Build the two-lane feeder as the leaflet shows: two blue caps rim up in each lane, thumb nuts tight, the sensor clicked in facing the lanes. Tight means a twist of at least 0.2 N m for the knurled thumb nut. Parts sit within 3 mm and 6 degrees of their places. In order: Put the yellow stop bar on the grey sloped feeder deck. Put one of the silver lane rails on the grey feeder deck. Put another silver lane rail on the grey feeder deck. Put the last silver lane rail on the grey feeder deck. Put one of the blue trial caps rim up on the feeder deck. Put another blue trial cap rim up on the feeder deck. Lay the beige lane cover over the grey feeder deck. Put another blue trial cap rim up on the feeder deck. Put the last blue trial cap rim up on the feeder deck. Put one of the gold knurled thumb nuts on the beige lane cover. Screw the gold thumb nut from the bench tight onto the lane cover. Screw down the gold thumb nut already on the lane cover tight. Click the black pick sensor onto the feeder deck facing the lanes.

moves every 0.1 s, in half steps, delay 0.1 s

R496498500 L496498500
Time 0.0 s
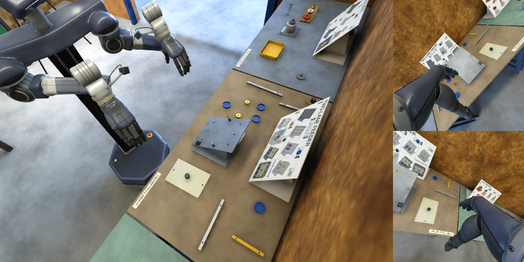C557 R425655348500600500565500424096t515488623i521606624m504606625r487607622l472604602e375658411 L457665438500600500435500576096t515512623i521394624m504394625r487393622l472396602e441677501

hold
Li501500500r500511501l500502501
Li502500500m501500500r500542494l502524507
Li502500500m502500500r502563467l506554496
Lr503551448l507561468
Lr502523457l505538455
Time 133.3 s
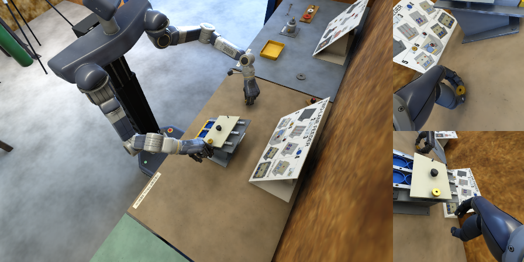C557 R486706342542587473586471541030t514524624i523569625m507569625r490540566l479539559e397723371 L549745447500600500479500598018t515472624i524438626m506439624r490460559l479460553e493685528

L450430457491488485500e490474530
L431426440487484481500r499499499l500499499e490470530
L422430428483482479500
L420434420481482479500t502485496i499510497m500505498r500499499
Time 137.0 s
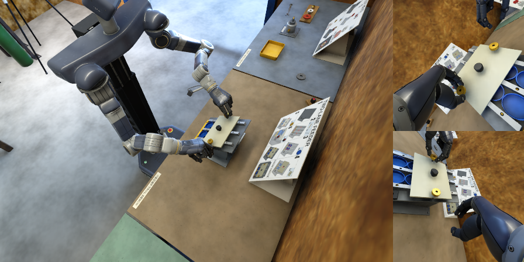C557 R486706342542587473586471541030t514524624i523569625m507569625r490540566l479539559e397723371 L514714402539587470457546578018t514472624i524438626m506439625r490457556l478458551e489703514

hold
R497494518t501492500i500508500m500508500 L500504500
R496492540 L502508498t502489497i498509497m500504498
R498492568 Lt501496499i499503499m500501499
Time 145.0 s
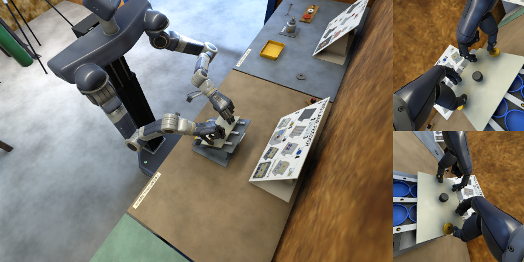C557 R497713366543586473587469539040t508522623i523577625m507577625r490540566l479539559e397726379 L515713396542587473457545578040t522477624i524422625m506423625r490460566l479461560e493701507

R494514538t505490501 L535492524t494513501
R512506541t508495501 L540484508t491508500
R524498533t509501501 L534480492t491499500e521474489
R531490518t508508501 L519484475t491491500e521478475
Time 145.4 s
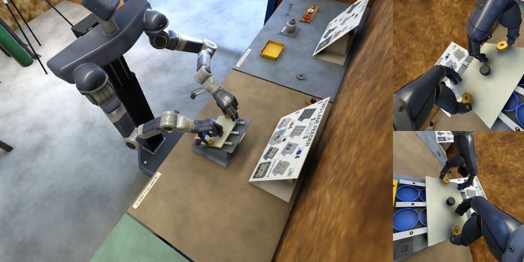C557 R498715373542587473587470539059t515503624i523577625m507577625r490540566l479539559e397727381 L521711397542587473456545578061t516498624i524422625m506423625r490460566l479461560e495697508

R532482498t504513500 L500488464t495487500e516490465
R521480477t499514500 L478498467t499486500e506502466
R504484462t495511499 L463508478t504487500
R484496463t494505500 L458516496t508491500
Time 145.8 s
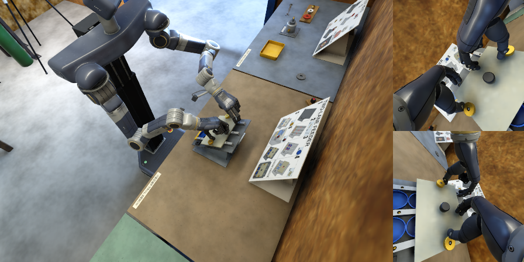C557 R503711370542587473587470539042t520520624i523577625m507577625r490540566l479539559e402724377 L519710392542587473457545578044t505481623i524422625m506423625r490460566l479461560e497697502

R467506474t494500500 L465520518t510498501
R464512490t495495501 L482518533t509506502
R468518508t497488501 L504512538t506512502
R477520523t501482502 L520502533t500516502
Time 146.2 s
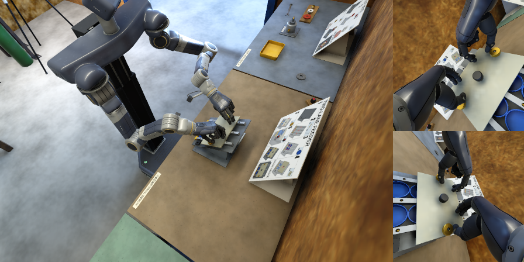C557 R498712366543586473587469539029t509533621i523577625m507577625r490540566l479539559e397726379 L515713396542587472457546578033t523470623i524422625m506423625r490460566l479461560e493700507

R488520533t505477503 L533494524t494518502
R502516538t507473504 L539488512t492520502e516476507
R514510537t513471504 L538484500t487520502e522474493
R523504527t518472504 L529486488t483517501
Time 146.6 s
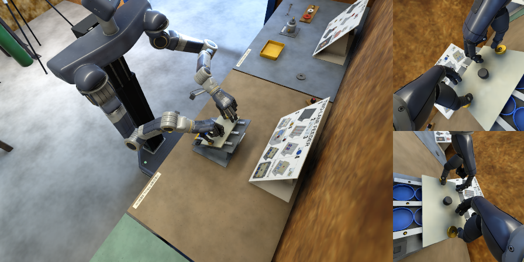C557 R499713370544585472586469540039t497523621i523577625m507577625r490540566l479539559e398726380 L519711395541587472457545578048t535485624i524422625m506423625r490460566l479461560e496697507

R525498511t523476503 L515492481t479511501
R518496493t527482502 L499500484t478504500
R505498476t528488501 L482510491t478498500
R488506469t528493500 L476518507t480494499
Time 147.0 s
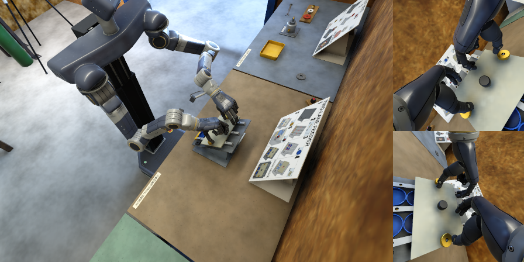C557 R503710369543586472587470540054t512508624i523577625m507577625r490540566l479539559e403724376 L517711391541587473456545577058t521495624i524422625m506423625r490460566l479461560e497698501

R469516472t521495500 L475522525t479492498
R457528488 L486520539t483495498e480512541
R449538511t511486500 L505512552t487499498e483502555
R457536524t511480500 L517506549e487496549
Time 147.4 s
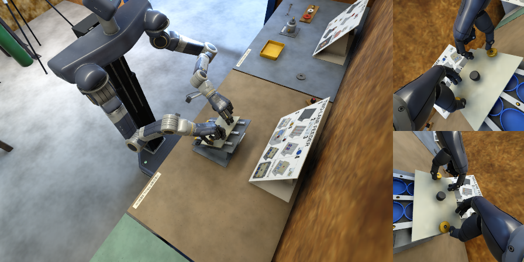C557 R496714365542587473587470539052t526510625i523577625m507577625r490540566l479539559e397727379 L513715396541587472457545578045t512483624i524422625m506423625r490460566l479461560e493701508

Rt498498500 L518500533t489503499
R498502506t487508500 Lt505500501
Rt488510500 Lt512500502
Rt491508500 Lt512499501
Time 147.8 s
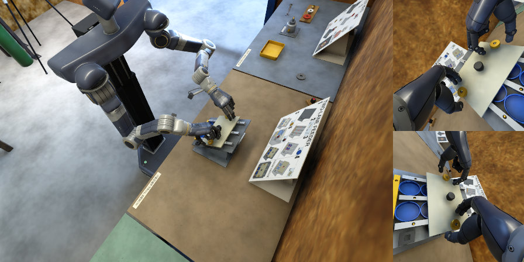C557 R494715367542587473587470539050t519512624i523577625m507577625r490540566l479539559e394728382 L516715401542587473456545578048t507485624i524422625m506423625r490460566l479461560e492700511

hold
Lt503499500
R496498502 L496498502
Lt501500500
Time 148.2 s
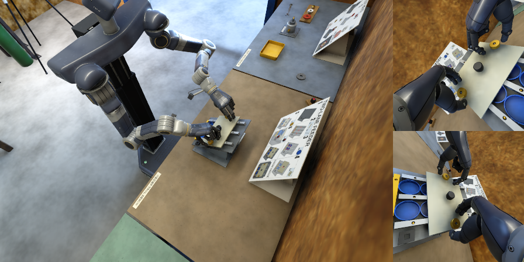C557 R494715367542587473587470539046t516516625i523577625m507577625r490540566l479539559e394728382 L516715400542587473457545578047t514484624i524422625m506423625r490460566l479461560e492700511

hold
hold
R492502498494486504500t499504500i500496500m500495500 L494502506494486504500t500495500i500505500m500505500
R486502495487472509500 L491504512485470509500
R488502495481462511500t500504500i500496500m500495500 L494504506477456513500m500505500
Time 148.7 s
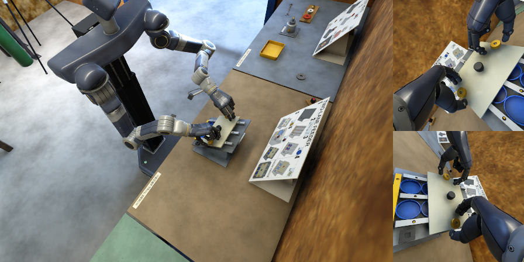C557 R493716366542587473585473546042t515517625i523575625m507575625r490540566l479539559e395727380 L515715401542587473450547573042t515482624i524424625m506425625r490460566l479461560e488706509

R494500498477454513500t500505500i500496500m500495500 L496502500473444517500t500496500i500504500m500505500e459560438
R498500500477452515500i500496500m500495500 L498500500471436518500i500504500m500505500
R500498500479456515500t500505500i500496500m500495500 L498500502471440518500t500497500i500504500m500505500
R498498502487474509500t500505500i500496500m500495500 L498500502481462511500t500496500i500504500m500505500
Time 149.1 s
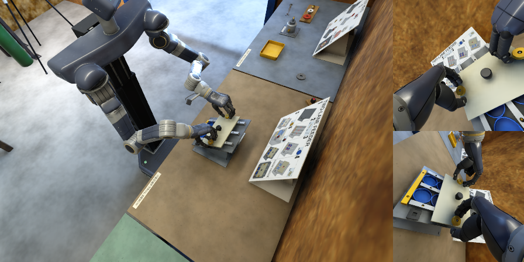C557 R492716366542586473569489572033t515522625i523571625m507569625r490540566l479539559e399723373 L515716402542587473423549541033t515478624i524429625m506431625r490460566l479461560e481715499

R498498502t500505500i500496500m500495500 Lt500496500i500504500m500505500
Rt500505500i500496500m499500500 Lt500496500i500504500m500505500
Rt500505500i500496501m500501500 L498498502502502498500t500496500i500504500m500505500
R498500500502502498500t500505500i500496501 L498498500502504498500t500496500i500504500m500502500
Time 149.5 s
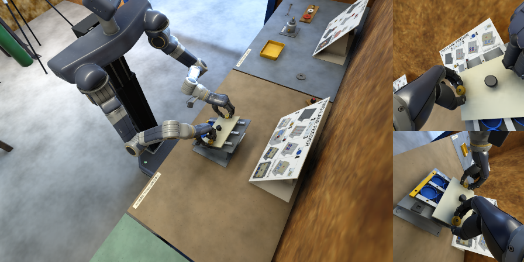C557 R492716366542587473560496580022t515528625i523566625m506566625r490540566l479539559e401721369 L515716402542587473416548523023t515474624i524434625m506437625r490460566l479461560e479718493

R498500500502504498500t500500499i500497500 L498498500502504498500t500501500i500504500m500499500
R498500502502506498500t501511497i499495498m500494498r500500499l500500499 L498500500502504498500i500505500
R500500502504506498500t502522493i498489496m499489496r500500497l500500498 L498500500502506498500t501491498i499503499m500505498r500500499l500500499
R498498500506510496500t504531487i498485494m499485494l501500497 L498500500504510498500t502478494i498508497m499511496r500500497l500500498e509492513
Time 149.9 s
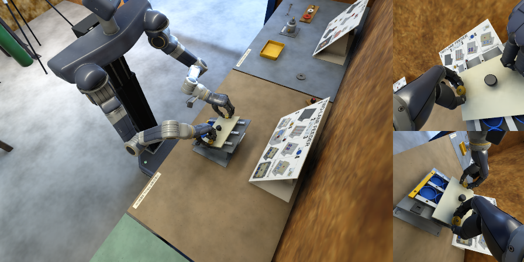C557 R492716366542587473562494578020t515530624i524564626m507566625r490540566l479539559e401722370 L515716402542587473417549526022t515474625i524437626m506436626r490460566l479461560e479717494

R498498500506516494500t503527489i498487495m499488495r500500497 L496500502508516494500t502477493i498509496m499511495l501500497
R500498500513530491500t503524491i498488496r500500497l501501497 L498498502515530491500t502477492i498511496m499511495r500500497
R498498502521542487500t504527489i498486495m500486494r500500497 L498498500521542487500t502476492i498513496m500512495r500500497l501499497
R500496502523546485500t506530488i497485495m500485494r500500497l500500498 L498498500523546485500t501476491r500500497e529464552
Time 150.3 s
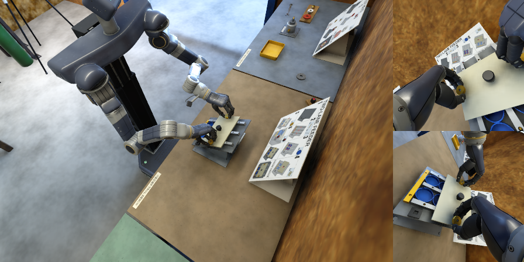C557 R492716366542587473574484565017t513532624i524563625m506565625r490540561l479540555e397726376 L515716402542587473426550545017t517471624i524437625m505439625r490460563l479461557e482714502

R500496500521546485500t508533485i497484494m500483493r500500497l500500498 L496498500521546487500t499474490i498515495r500500497l500500498
R500496498521544485500t510533485m499483493l500500498 L496498500521544487500t498471488i498516494m500512494r500500497l500500498
R500496498521544485500t513533485r500501498l500501498 L496498500521542487500t497468486i497518493m500514493l500500498
R498496496519542485500t515533485 L496498498519542489500r500499498l500499498e542430538
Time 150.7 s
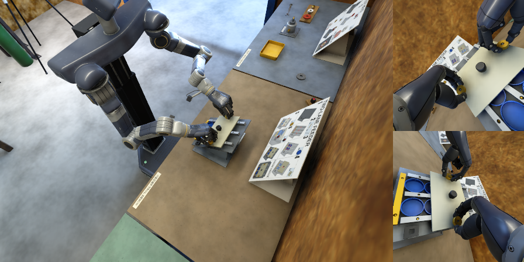C557 R492716367542587474588468534015t507532623i525560624m507565625r490540558l479540553e391729385 L515716402542587473451547574016t520469624i524437625m505440625r490460559l479461554e489704512

R498494496519542487500 L496498498519540489500t495469487r500499498l500499498
R500494496519542487500t517533485m498482492r499501499l500501499 L496498500519540489500
R498494496519540487500 L494498500519538489500
R498494494517538487500t520534485r500501499l500501499 L494498500519536489500t493469486r499499499l500499499
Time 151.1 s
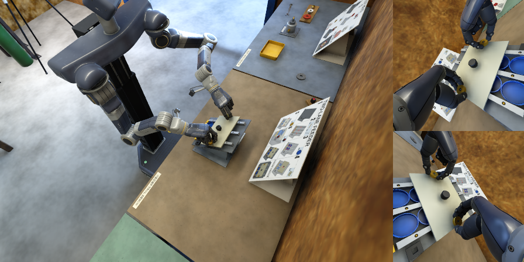C557 R492716367542587474591458505014t506533623i525559624m507565625r490541557l479541552e388731390 L515716402542587473476539589015t521469624i524437625m505441624r490460557l479460552e496691517

R498494494515536489500 L494500498517534491500
R496494494508524492500t521534484i495486494r500502499 L492500498510522495500t491470486m500512494r500498499e520438499
R496496494504510496500 Le508474498
Rt519534483i495481492m500489495 Lt489470486
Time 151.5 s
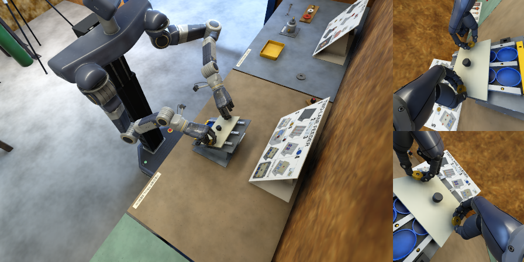C557 R492716366542587473586452480013t510533624i525563625m505559623r490542556l478542551e387731393 L515716402542587473499530595014t522469624i524436625m505442624r490458556l478459551e502674518

Rm501492497
Lt488470486r499499500
Le494526498
Lt487470486e484554497
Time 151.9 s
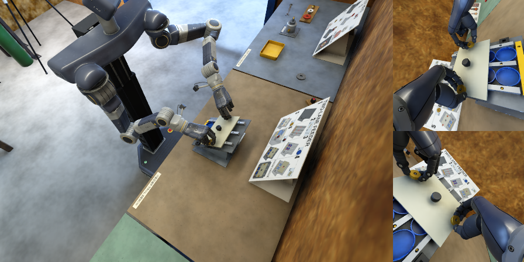C557 R492716365542587473586452480013t511533623i524564625m506559624r490543556l478542551e386731393 L515716402542587473499530595014t521469624i524436625m504442624r490457556l478459551e501677519

Le476570495
Rt518534483i496478491m499491495 Le470576490
Le467576486
L494498498e465572480
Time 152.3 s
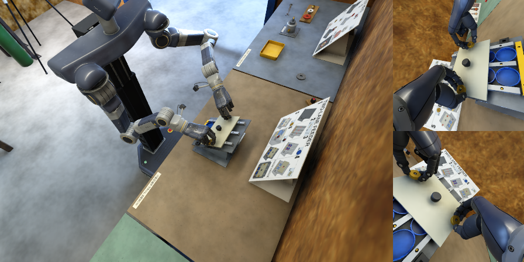C557 R492716365542587473586452480013t511533624i523564625m505559623r490543556l478542551e386731393 L515716402542587473499530595015t520469624i524436625m504442624r490457556l478459551e495693517

Rt519534483m500492497 Lt488469486e463570476
Le461568472
Le458564468
Le464550470
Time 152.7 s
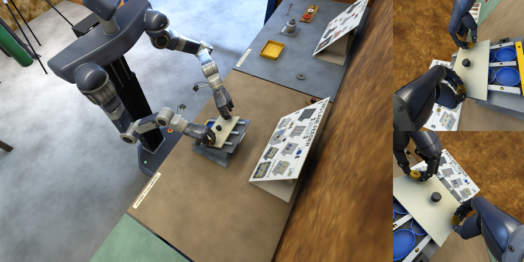C557 R492716366542587473586452480013t511533624i523565625m505559624r490543556l478542551e387731393 L515716402542587473499530595015t518470624i524437625m504442624r490457556l478459551e486707512

hold
hold
hold
R500498506508514494500 L494498500506514494500
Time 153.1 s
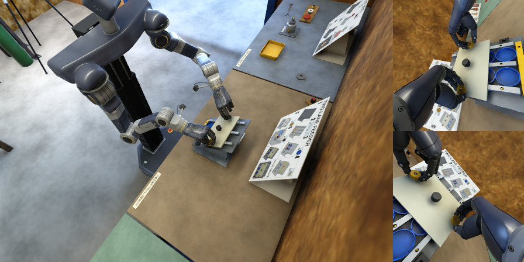C557 R492716366542587473586452480013t511533624i523565625m505559624r490543556l478542551e387731393 L515716402542587473499530595015t518470624i524437625m504442624r490457556l478459551e483710510

R500498506515528491500 L494498500513528491500
R500498506517532491500 L494498500517532491500
R503498514515528489500i499477491m501500500 L494498500517532491500
R505498514515526491500t516530485i499478492m500497498 L494500500514530493500
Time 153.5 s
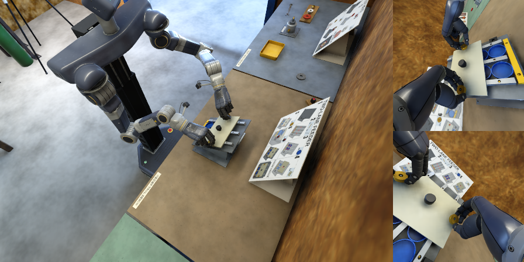C557 R491716364542587472575450458008t514535623i522564625m505552621r490543556l478542551e386731394 L515716402543586473520520596016t516470624i524437625m504442624r490457556l478459551e490702512

R505498514515526491500 L492500500514530493500t490468485m501510495
R505496514513524491500i497477491 L490502503514528493500t515477490i497518493m500512494
R505496514510522493500 L497502512512522493500t516486495i498514495m500513494
R509496519508512494500 L501502512508514496500
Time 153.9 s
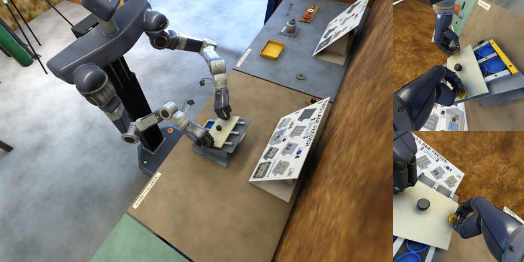C557 R490716363541587472563451440002t516537622i521560625m505549619r490543556l478542551e388731394 L514715400543586472540510591000t504449616i522445623m506445624r490457556l478459551e495696510

Rt504530486i500483494m500498500 Lt514487495i498513495m499515493
L501504514t513486494i498514494m497516492
Ri499482494m500497500 Lt513485494i497515494
R500498506500500500500t507527487m500495498 L500500506500500500500i497516494m496517491
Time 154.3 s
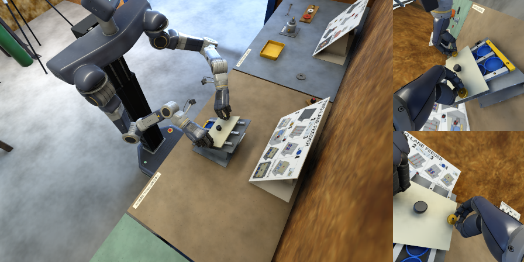C557 R490716363542587472560451437000t512543621i523559625m505551620r490543556l478542551e389731394 L514715400542586472542509590000t505448617i523445624m508445625r490457556l478459551e496695510

Ri497482493m500494497 Lt513484493
Rm500491496 L505498510m497519490
Rt502514493 Lt512484492i498515493m498520489
hold
